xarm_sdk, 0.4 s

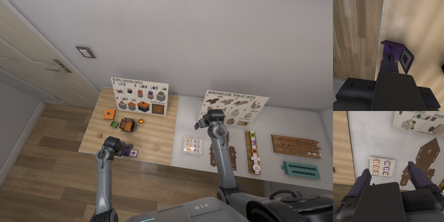R 359 -293 202, 0 0 -100, 0 -100 0, 94. L 318 290 75, -17 6 -98, 93 -33 -18, 3. Base. Camera 215 -11 989, 36 -7 -93, -20 -98 0
right.set_servo_cartesian([358.9, -293.3, 201.9, -180.0, 0.0, 0.0])
right.set_gripper_position(850)
left.set_servo_cartesian([318.5, 289.7, 74.6, -169.8, -0.1, 70.2])
left.set_gripper_position(24)
base.move(0.0, 0.0, 0.0)

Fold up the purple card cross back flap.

right.set_servo_cartesian([358.6, -293.2, 201.7, -180.0, 0.0, 0.0])
left.set_servo_cartesian([288.8, 304.0, 80.7, -181.4, 0.1, 64.1])
left.set_gripper_position(33)
